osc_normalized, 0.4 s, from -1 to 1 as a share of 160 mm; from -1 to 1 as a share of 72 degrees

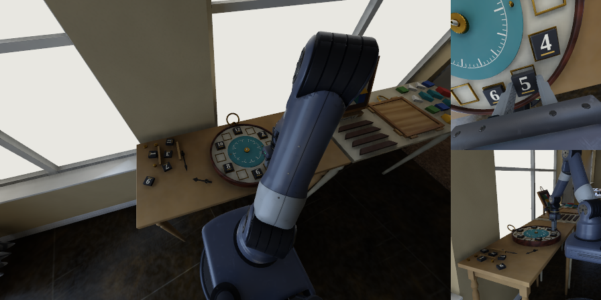R 331 -198 69, 0 0 -100, -1 -100 0, 39. Base. Camera 10 131 734, 56 -18 -81, -30 -95 0

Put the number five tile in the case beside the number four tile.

[0.001, 0.013, -0.096, 0.000, 0.000, 0.000, 1.00, 0.000, 0.000, 0.000]
